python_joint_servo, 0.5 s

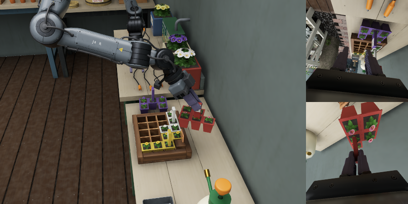R joints -22 37 1 103 -15 -40 50, 441 -430 1044, 63 -12 -77, 19 98 0, 11. L joints -4 23 -67 99 -13 -34 3, 173 -107 978, 12 -66 -74, 98 19 0, 44. Torso joints 730. Camera 383 -1245 1669, -9 79 -61, 99 12 0
right.servo_j([-0.379, 0.643, 0.010, 1.798, -0.266, -0.695, 0.877])
right.gripper.move(0.011)
left.servo_j([-0.070, 0.398, -1.166, 1.729, -0.229, -0.589, 0.050])
left.gripper.move(0.044)
torso.move(0.730)

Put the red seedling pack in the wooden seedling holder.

right.servo_j([-0.492, 0.793, 0.049, 1.805, -0.447, -0.399, 0.811])
right.gripper.move(0.010)
left.servo_j([-0.070, 0.397, -1.166, 1.727, -0.227, -0.589, 0.049])
